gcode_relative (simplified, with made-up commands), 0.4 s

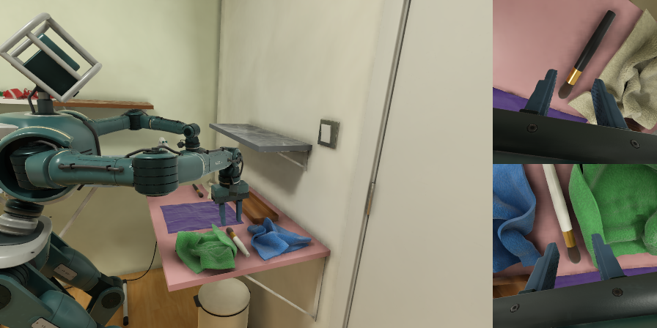R 540 -232 85, 9 -1 -100, -100 0 -9, 42. L 532 238 93, 8 1 -100, 96 26 8, 44. Base. Camera 230 -996 490, 40 88 -26, 91 -40 7

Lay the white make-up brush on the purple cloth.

T1 G91 G1 X10.7 Y1.9 Z-17.3 A0.0 B0.2 C0.5 S32.9
T2 G91 G1 X9.3 Y-4.0 Z-18.4 A0.7 B-0.6 C-12.1 S38.5
